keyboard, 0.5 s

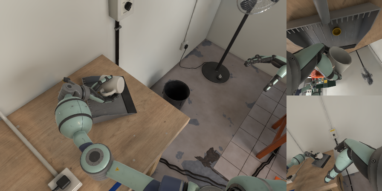R 474 552 527, -80 54 -26, -41 -18 90, 96, tips 15 -12 123, 21 106 124, 4 106 125, -13 107 122. L -65 778 625, 75 -12 65, -27 -95 13, 69, tips 15 -6 124, 21 -91 125, 4 -91 125, -12 -90 122. Camera 889, 8 80 59, 100 -10 0

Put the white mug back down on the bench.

L> d29 r18 s48 i23 e13 j15 x15 thumb 1 0 1
